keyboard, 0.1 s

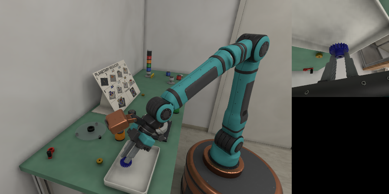R -60 468 449, -55 76 -35, 54 0 -84, 20. Camera 537, 1 42 91, 100 -4 0

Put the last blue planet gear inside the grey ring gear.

> d4 r6 w9 e2 x20
